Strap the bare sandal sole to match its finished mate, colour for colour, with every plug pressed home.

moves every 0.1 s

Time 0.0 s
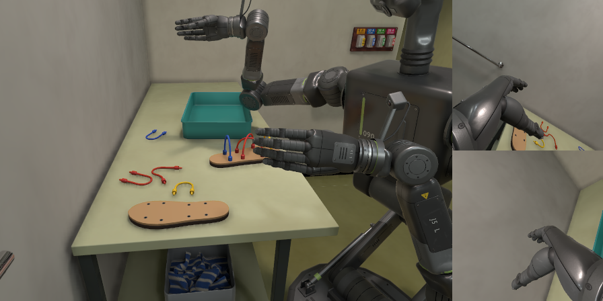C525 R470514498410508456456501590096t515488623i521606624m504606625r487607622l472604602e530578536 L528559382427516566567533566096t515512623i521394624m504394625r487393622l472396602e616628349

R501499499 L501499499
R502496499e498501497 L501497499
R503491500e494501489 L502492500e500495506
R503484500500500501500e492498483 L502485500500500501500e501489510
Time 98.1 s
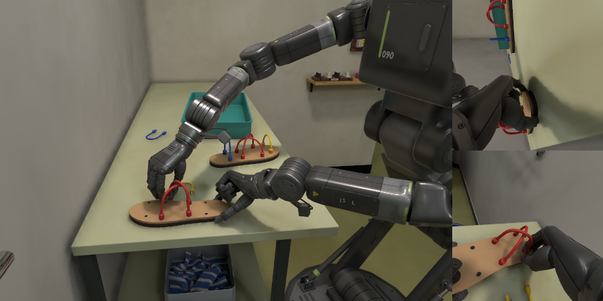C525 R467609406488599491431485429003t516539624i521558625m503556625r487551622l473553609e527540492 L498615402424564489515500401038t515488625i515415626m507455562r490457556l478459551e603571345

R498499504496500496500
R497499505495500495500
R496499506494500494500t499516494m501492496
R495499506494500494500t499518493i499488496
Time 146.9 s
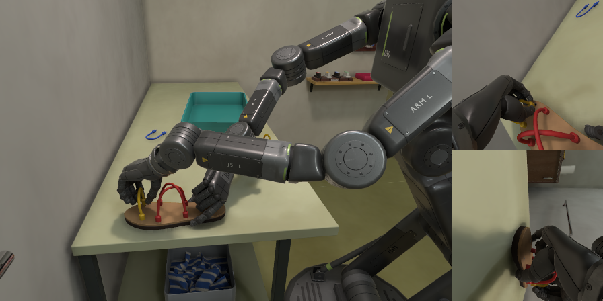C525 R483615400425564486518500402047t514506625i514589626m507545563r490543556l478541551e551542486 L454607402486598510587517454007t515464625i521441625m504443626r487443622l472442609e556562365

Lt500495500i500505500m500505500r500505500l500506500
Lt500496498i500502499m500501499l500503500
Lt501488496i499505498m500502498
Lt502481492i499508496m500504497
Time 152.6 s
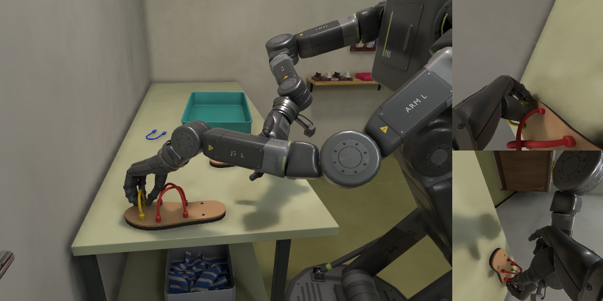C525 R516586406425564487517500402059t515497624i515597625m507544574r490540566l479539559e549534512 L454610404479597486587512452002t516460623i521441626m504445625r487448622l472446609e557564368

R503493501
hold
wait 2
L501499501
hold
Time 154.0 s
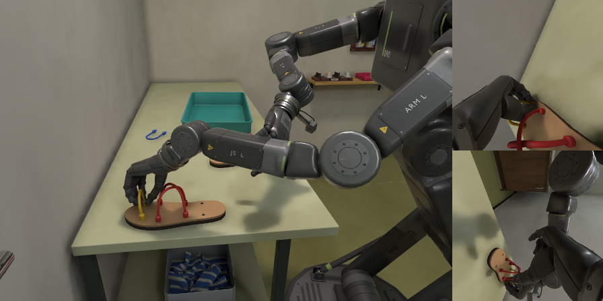C525 R517584406425565487517500402059t515497624i515597625m507544574r490540566l479539559e549534512 L454610404479597486587512452002t516460623i521441626m504445625r487448622l472446609e557564368

Lt500505500i500497499m500493500r500489500l498489500
Lt499513501i500491500r500485500l500487500
L501498501t499515501i500491500m501492500l501490500
L501493500t499514501m500492500r500494500l501493500
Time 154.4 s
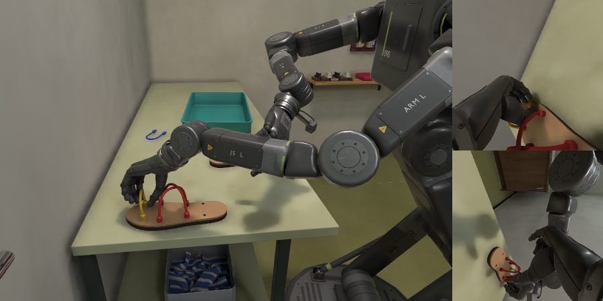C525 R517584406425565487517500402059t515497624i515597625m507544574r490540566l479539559e549534512 L454610404479597486587512452021t515471624i521433625m504436625r487433622l472432609e556564369

L502484499t500511500i500498500
L502473500t500507500m500497500r500499500
L501462501t500503500
L501456501t500497500
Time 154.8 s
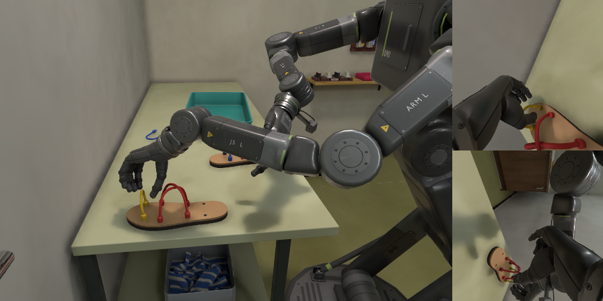C525 R517584406425565487517500402059t515497624i515597625m507544574r490540566l479539559e549534512 L454600404479597486587512452032t515479624i521432625m504432625r487432622l472429609e556563367

L501454501t500495500
L501456501
L501467500
L501478500
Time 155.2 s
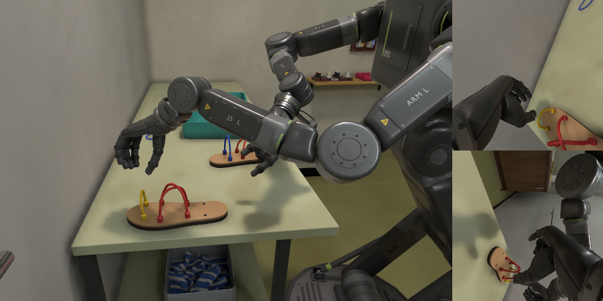C525 R517584406425565487517500402059t515497624i515597625m507544574r490540566l479539559e549534512 L454585404479597486587512452028t515474624i521432625m504432625r487432622l472429609e553559365

L501489500
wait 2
L501498501
hold
B500497504
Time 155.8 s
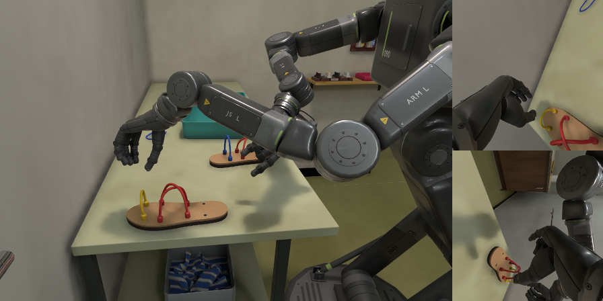C525 R517584406425565487517500402059t515497624i515597625m507544574r490540566l479539559e549534512 L454584404479597486587512452028t515474624i521432625m504432625r487432622l472429609e553558364

B500488515
B501476532
B502463549
B503454561
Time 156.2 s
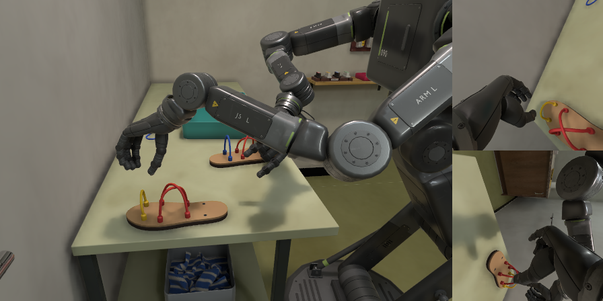C525 R520584405426565481525500403059t515497624i515597625m507544574r490540566l479539559e543534515 L458584398480597485590512459028t515474624i521432625m504432625r487432622l472429609e559558368

B503447570
B503445573
B503446571
B503451565
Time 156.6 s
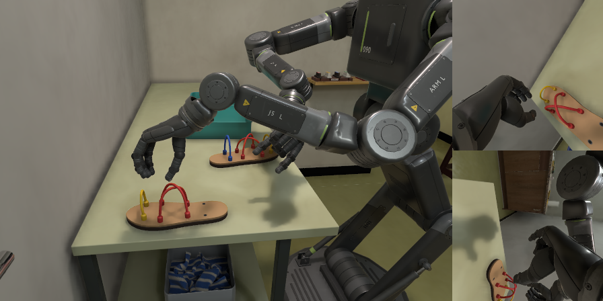C525 R529584409431564466544500410059t515497624i515597625m507544574r490540566l479539559e530534519 L469583389483597481597512478028t515474624i521432625m504432625r487432622l472429609e574558378

B503460553
B502471539
B501484522
hold
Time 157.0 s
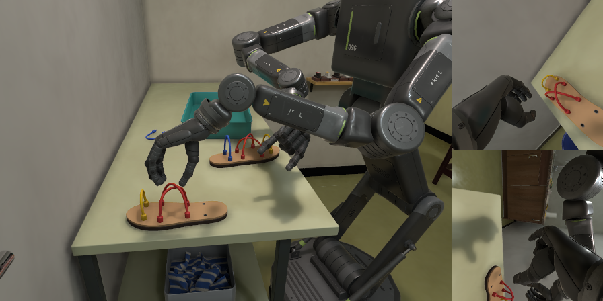C525 R533584411436565458554499416059t515497624i515597625m507544574r490540566l479539559e521533520 L476584385486597479599512490028t515474624i521432625m504432625r487432622l472429609e582558386

hold
hold
hold
hold
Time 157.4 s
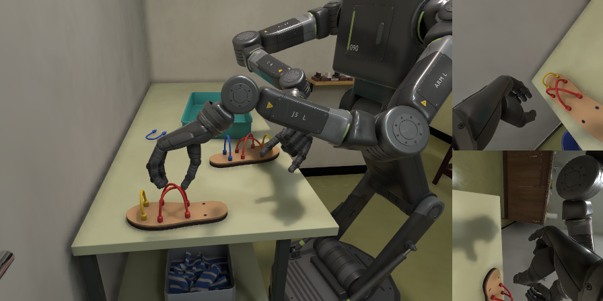C525 R534584409436565458554500416059t515497624i515597625m507544574r490540566l479539559e521534520 L477584383486597479599512490028t515474624i521432625m504432625r487432622l472429609e582558386

hold
hold
hold
hold
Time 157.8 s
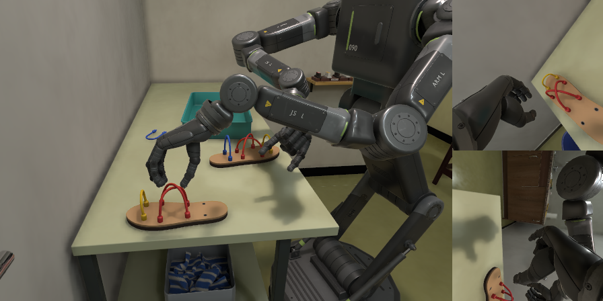C525 R533584410436565458554500416059t515497624i515597625m507544574r490540566l479539559e521534520 L476584384486597479599512490028t515474624i521432625m504432625r487432622l472429609e582558386

R498499504499502499500t500506500i500495500 L501498502501500500500
R494498510498504498500t500511500i500489500 L500497505502499499500
R487497518496508496500t500512500i500489500 L499495509503498498500
R481496525495512494500t500511500i500489500 L499493511504496497500
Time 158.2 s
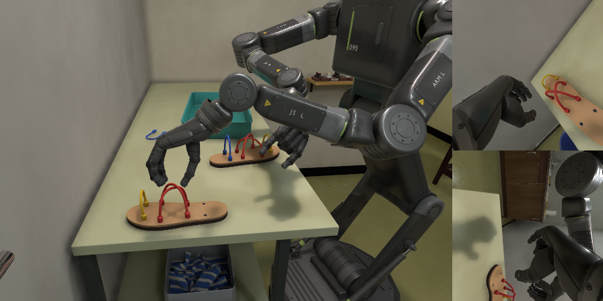C525 R531583413436565460550497414044t515506624i515587626m507544574r490540566l479539559e521535524 L476583385487597481599511491028t515474624i521432625m504432625r487432622l472429609e581557386

R476496531494515492500t500511500i500489500 L499492514506495496500
R474496534493517492500t500510500i500489500 L499491516508494496500
R472496536492518492500t500509500i500488500 L498490519510494495500
R472496536492518491500t500509500i500494500e508512538 L498489520510493494500
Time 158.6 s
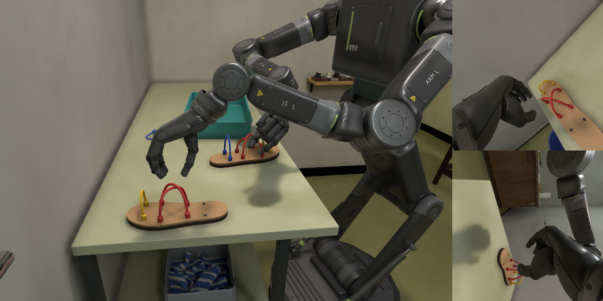C525 R521582425435569468530484406024t515519625i515573626m507544574r490540566l479539559e523542538 L475580390493599490600506499028t515474624i521432625m504432625r487432622l472429609e577556389

R471495536492518491500t500499500e508508536 L498489521510493494500
R471495536492518491500t501504499i501492498m500500499e509507534 L498489520510493494500
R472497536492518491500t500502500i500498500m499500500e511508533 L498489520511493494500
R472498536493518491500t500504499i500497499 L498489520511492494500
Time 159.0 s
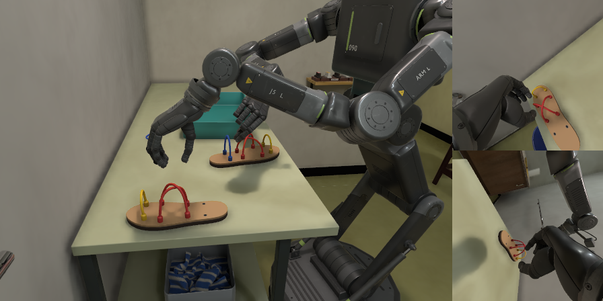C525 R510581439438574475505472404016t515524624i516566625m506544573r490540566l479539559e526545552 L475577399502600504600498509028t515474624i521432625m504432625r487432622l472429609e572552394

R471500536493518492500t500510498i501491498m500500498r500501498l500500498 L499489520511492494500
R471501536493518492500t500501500i500499500m500500501r500500501l500500501 L499490520510493494500
R471502536492518491500t500504499i500496499m500500499r500500499l501500500 L499489520510493494500
R471502535492518491500t500496501i499507501m500500502r500500501l501500501 L498490519510493494500
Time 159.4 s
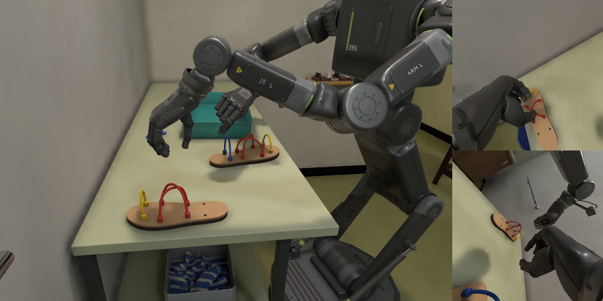C525 R499582453442579482479464409010t515528623i516563624m506543573r490540565l479539559e531547562 L474573407509598518598488517028t515474624i521432625m504432625r487432622l472429609e567549398

R471503535492518491500e510499521 L498489519511492494500
R472503535493518492500l500500501 L499490519511492494500
R472502536493518491500 L499489520511493495500
R472502536493518491500 L499490519510493495500
